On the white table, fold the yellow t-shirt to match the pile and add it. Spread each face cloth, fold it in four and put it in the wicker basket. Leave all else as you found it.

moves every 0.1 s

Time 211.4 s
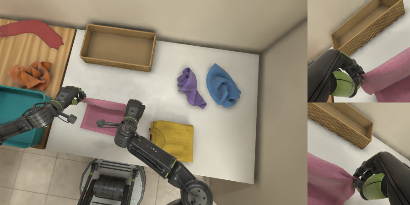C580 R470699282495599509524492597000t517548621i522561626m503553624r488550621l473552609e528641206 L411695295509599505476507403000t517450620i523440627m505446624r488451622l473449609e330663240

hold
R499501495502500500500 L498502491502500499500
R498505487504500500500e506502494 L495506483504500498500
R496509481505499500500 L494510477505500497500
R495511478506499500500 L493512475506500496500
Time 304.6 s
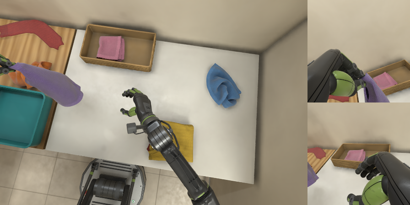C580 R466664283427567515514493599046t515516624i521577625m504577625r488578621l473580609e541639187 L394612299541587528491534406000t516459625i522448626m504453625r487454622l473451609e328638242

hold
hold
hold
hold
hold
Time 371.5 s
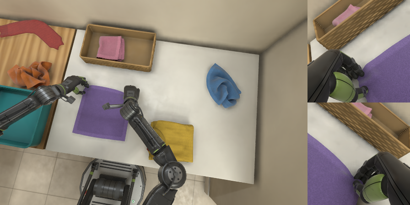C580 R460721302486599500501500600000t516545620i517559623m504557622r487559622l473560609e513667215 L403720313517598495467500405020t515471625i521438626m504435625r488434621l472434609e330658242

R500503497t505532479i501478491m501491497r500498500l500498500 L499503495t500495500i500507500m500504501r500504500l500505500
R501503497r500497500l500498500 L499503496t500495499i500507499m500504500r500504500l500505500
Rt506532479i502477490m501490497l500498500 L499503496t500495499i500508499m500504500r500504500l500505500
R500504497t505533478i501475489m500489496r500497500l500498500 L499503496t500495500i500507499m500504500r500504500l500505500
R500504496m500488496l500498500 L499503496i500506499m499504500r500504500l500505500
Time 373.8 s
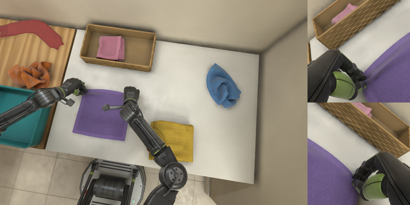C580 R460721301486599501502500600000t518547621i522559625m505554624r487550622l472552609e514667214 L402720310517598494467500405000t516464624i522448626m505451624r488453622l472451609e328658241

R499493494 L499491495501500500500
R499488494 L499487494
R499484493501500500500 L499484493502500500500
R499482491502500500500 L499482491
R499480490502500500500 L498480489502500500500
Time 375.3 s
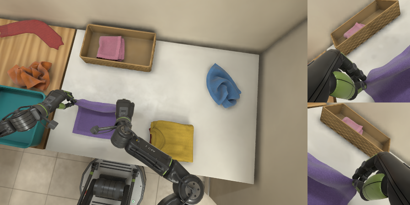C580 R457699281486598514502487599000t518547621i522559625m506554624r487550622l472552609e526661205 L398698290519598507468513406000t516463624i522448626m505452624r488453622l472451609e311650232

R497501478504500500500i497472486 L497501477504500499500
R496505477504499500500 L497504476504500499500
R496507477504499500500 L496507478503500499500
R497508479503500499500 L496508479503500499500
R497511482503500499500 L497511481503501500500
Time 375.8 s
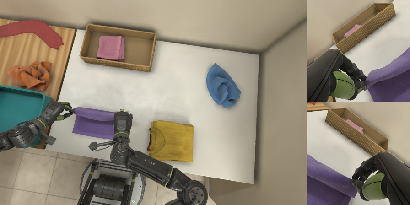C580 R455702270487597521502479598000t519547621i523559626m506554624r487550622l472552609e530665199 L397701279521597514468521407000t516463624i522448626m505452624r488453622l472451609e305653226

R497514483503500500500 L497514483503501500500
R498516484503500500500e503509491 L498516484503500499500
R498518486503500500500e502509492 L498518485
R498518488 L498518487502500500500
R498517489501500500500 L498516489502500500500e498506496
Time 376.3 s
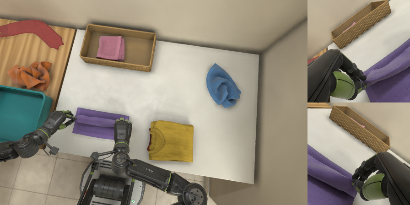C580 R454711262486596525502475597000t519547621i523559626m506554624r487550622l472552609e531670194 L395710271522596519468525409000t516463624i522448626m505452624r488453622l472451609e303659222

R499514492502500500500 L498514492
R499512494 L499512493501500500500
R500509495 L500509494
R500506496 L500506496501500500500
R500504497501500500500 L500504498
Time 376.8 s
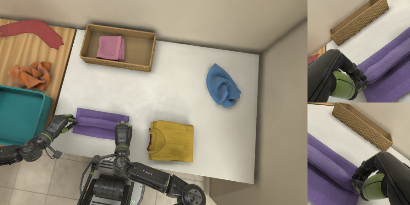C580 R453717259486595527502473596000t519547621i523559626m506554624r487550622l472552609e531674192 L395716268522595521469527409000t516463624i522448626m505452624r488453622l472451609e302662221

hold
hold
R500499500 L500499499
hold
R500499499t503532479i497475488m499490495r500502500l500502500 Lt506456474i496527486m500509495r499498500l500498500
R500498498t499512493i498489495m499500498r500509501l499507501 L500499498t502476489i498510495m499497499r499491501l498491501
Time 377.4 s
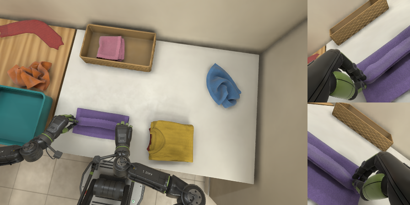C580 R453717259486595528502472596000t518547621i522559626m505554624r487552622l472553609e531675191 L395716268522595521469527409000t516463624i522448626m506451624r487452622l472450609e302662221

R500498497t497486502i499505499m499512500r500514500l499515501 L500498498t500503499i499488500m498485501r499481501l499481501
Rt497477503i499511500m500516501r500517500l499516500 L500498497t499514500i499483500m499480501r499480500l500479500
R500499497t497473504i499511500m500516502l501512499 Lt500517501i500481499m499481501r501486499l501487499
R500499497t498484502m500508501r500507500l501507499 L500498498i500489499m500490501r501493499l501493499
R500498496t500496501i500502500m500502500 L500498496t500504500i500497499m499497500
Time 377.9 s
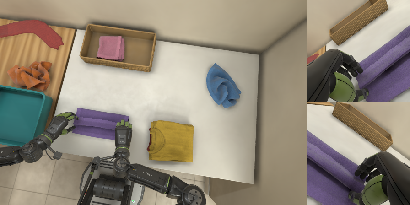C580 R453717258486595528502472596035t515522624i521571625m504572625r487570622l472571609e531675191 L395716267522595521469527409034t515477624i521428625m504428625r487430621l472428609e302662220

R499498493t500501500m500499500 L499498493i500501500m500501500
R498499490499500500500 L498499491t500499500
R498500489t500501500 L498499490499500500500i500501500
R499499490499500500500 L499499490
R499499490 L499499490499500500500
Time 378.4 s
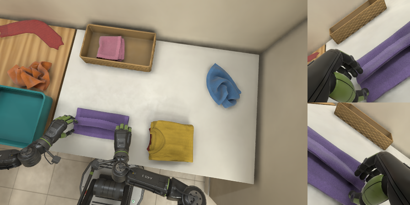C580 R452717253486596526502474596033t515523624i521571625m504571625r487571622l472573609e532675190 L394716263522596520469526409033t515477624i521429625m504429625r487429621l472427609e301662219

R499499490499500500500 L499499490
R498499490 L498499490
R498499490499500500500 L498499490499500501500
R498499490 L499499490
R498499490 L499499491
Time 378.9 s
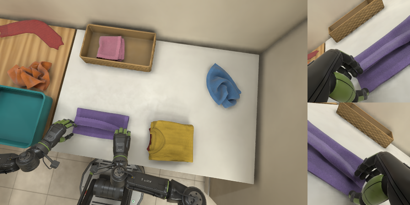C580 R452717248486596525502475597033t515523625i521571625m504571625r487571622l472573609e532676189 L393716258521596519468525408033t515477624i521429625m504429625r487429621l472427609e300663217

R499500490499500500500e501498500 L499499490499500500500
R499499492 L499499492
hold
L500499498
hold
R500499499
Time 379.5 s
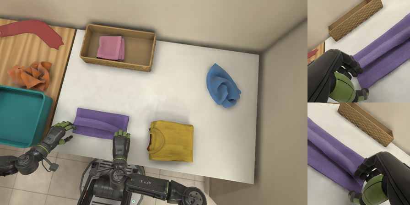C580 R451717246486596524502476597033t515523625i521571625m504571625r487571622l472573609e532676189 L393716255521596518468524408033t515477624i521429625m504429625r487429621l472427609e299663216

L501497500t500512500i500488500m500488500r500487500l500488500
L501494501498500501500t500514500i500486500m500486500r500486500l501489500
L502489502496499502500m500489500
L504485504494499503500l500496500
L506484505492499504500e511486517
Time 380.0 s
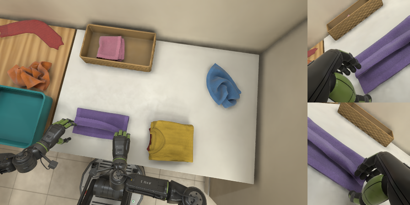C580 R451717246486596524502476597033t515523625i521571625m504571625r487571622l472573609e532676189 L394711256518598511469516406060t515490624i521416625m504416625r487416621l473414609e301660219

L507488507491499505500
L509492509491498505500
L511494510491498505500
L512495512491498505500
L513496513491498505500
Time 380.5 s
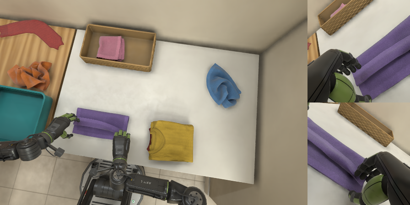C580 R451717246486596524502476597033t515523625i521571625m504571625r487571622l472573609e532676189 L399708261509599494471497404060t515491624i521416625m504416625r487416621l473413610e310655230

L514498514491498504500
L514499514491497504500
L513501515491497504500
L514506516491497504500
L511511512492497504500
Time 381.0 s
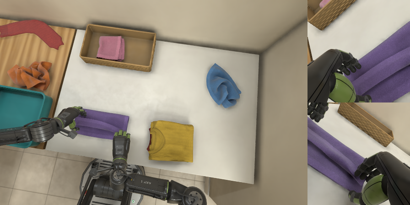C580 R451717246486596524502476597033t515523625i521571625m504571625r487571622l472573609e532676189 L406710269502597477477478405060t515491624i521416625m504416625r487416621l473413610e323654239

L506513505495499502500
L502512500498500501500
L500510499e502501501
L499507499500500500500
hold
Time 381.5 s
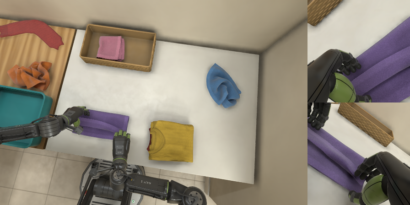C580 R451717246486596524502476597033t515523625i521571625m504571625r487571622l472573609e532676189 L407716270501596473478474406060t515491624i521416625m504416625r487416621l473413610e326656241

hold
hold
L500499497
L499500494
L499501493
L498501492
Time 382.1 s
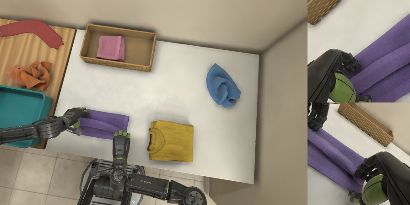C580 R451717246486596524502476597033t515523625i521571625m504571625r487571622l472573609e532676189 L407716268501596473478474406060t515491624i521416625m504416625r487416621l473413610e326656240

R499500499 L498500490
R499500498499500500500 L498498488
L498498487501500500500
R500499498499500500500 L498498487
R500499497499500500500 L498498487
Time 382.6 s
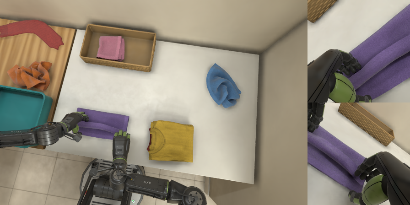C580 R451717245486596523502477597033t515523625i521571625m504571625r487571622l472573609e532676189 L406716262501597474478475406060t515491624i521416625m504416625r487416621l473413610e324657239

R500499497499500500500 L498498487
R499500498499500500500 L498498487
R499500498499500500500 L498498487501500499500
R499499496498500500500 L498498487
R499499494498500500500 L497498487502500500500
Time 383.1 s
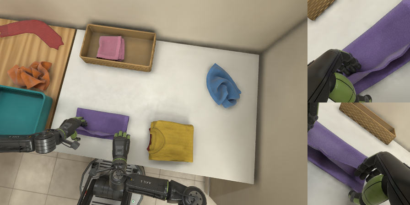C580 R451718244486597520502480598033t515523625i521571625m504571625r487571622l472573609e532676189 L405715256502597475478476405060t515491624i521416625m504416625r487416621l473413610e322657238

R499499493498500500500 L497498488502500500500
R499499493498500500500 L498497487
R499499494 L498497487502500499500
R499499494498500500500 L498497487
R498499493 L498498487502500500500
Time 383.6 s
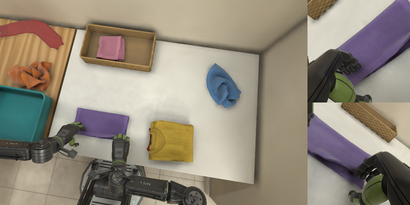C580 R450718241486598517502483599033t515523625i521571625m504571625r487571622l472573609e532676189 L404714249502598479478480405060t515491624i521416625m504416625r487416621l473413610e320658237

R498499494498500500500 L498498487e499498500
R499500494498500500500 L498498487502500500500e498498500
R499499494 L498498488502500499500
R499499495499500500500 L499498492
hold
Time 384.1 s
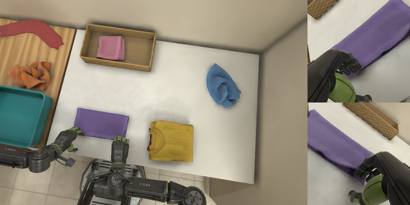C580 R450718238486598514502486599033t515523625i521571625m504571625r487571622l472573609e532676189 L403714244503598482478483404060t515491624i521416625m504416625r487416621l473413610e319658236

R500499500
hold
hold
hold
R500496496499500500500 L499495499501501500500t500494500i500506500m500506500r500506500l500505500
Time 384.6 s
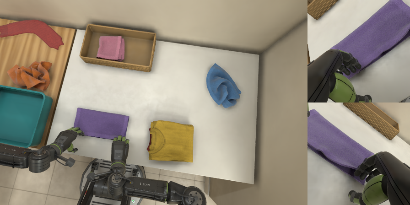C580 R450717238486598514502486599033t515523625i521571625m504571625r487571622l472573609e532676189 L403714244503598482478483404060t515491624i521416625m504416625r487416621l473414610e319658236

R499492494 L499490499501502500500i500511500m500511500r500511500l500511500
R500488494498500500500 L498485500502504500500t500494500i500505500m500506500r500505500
R501486494497500500500 L498483501503505499500t500496500i500505500m500505500r500505500l500502499
R504481497496499500500 L498484502503507499500t500496500i500503500l500501500
R506478500496498500500 L497486503503509499500t500496500
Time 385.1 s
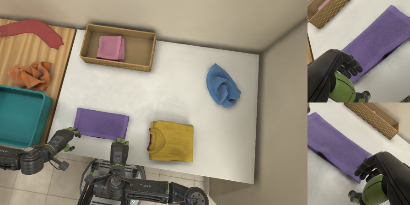C580 R451710236486599508501492600033t515523625i521571625m504571625r487571622l472573609e533672190 L402706245502599486468487406041t515482624i521426625m504426625r487426621l473423609e317654235

R511474503496497500500e510475499 L496486506503512499500m500501500
R514471503496496500500 L495487508504515499500t501485498i500508499m500505499
R517471501497496500500 L495488511505516499500t500494500i500503500m500502500
R518475501498496500500 L495490512504517499500t499502500i500498500m500499500
R520478502499496500500 L495492513503518500500t499507501
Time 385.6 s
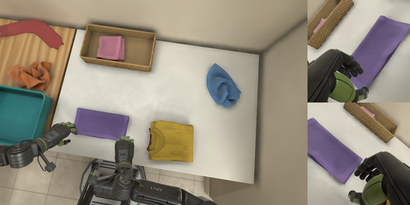C580 R458698237486599502494497600033t515523625i521571625m504571625r487571622l472573609e540660186 L400701250501600491445493417031t516475624i521430625m504428625r487426621l473424610e309650230

R522480504499496500500 L495494513503517500500e489492491
R524481506499497500500 L496497512503517499500e489495491
R525482507499497499500 L497499511503517498500e491496492
R527484508499496499500 L497500510503516498500e495499494
R528485509499496499500 L497501510503516499500
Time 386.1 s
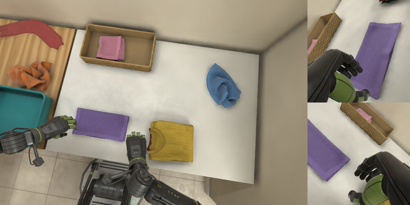C580 R473687241487599499487499599033t515523625i521571625m504571625r487571622l472573609e545652174 L398700257501600497420499440038t515479625i521427625m504426625r487426621l473424610e304648226

R529486510499497499500 L497501510503517499500
R529488509500497499500 L497502511502517499500
R529489509500497499500 L497502511502516498500
R529491509500497499500 L498502510502516498500
R529492508500497498500 L498503509502517499500
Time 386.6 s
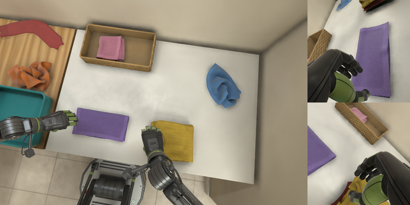C580 R489682247489599498481500598033t515523625i521571625m504571625r487571622l472573609e547648166 L397701264503600500406503467038t515479625i521427625m504426625r487426621l473424610e304649225

R528493508501497499500 L499503508501517499500
R528493509501497499500 L499504508501517499500
R528494509500497499500 L500505508501517500500
R528495509500498499500 L500509507500517500500
R528495508500498499500 L500511506500516500500
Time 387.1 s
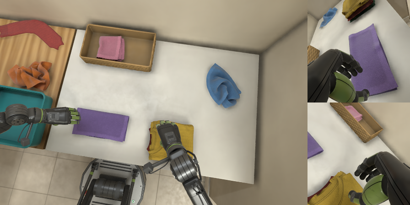C580 R505680252491600498476500597033t515523625i521571625m504571625r487571622l472573609e548647163 L397705268504600500400504498038t515479625i521427625m504426625r487426621l473424610e308652229

R526496507500498499500 L500513505501515500500
R524497507501498499500 L500513504501513500500e512505509
R520498506 L500511503500511500500
R516498505500499499500 L499509503500509500500
R511498504500499499500 L499507502500507500500
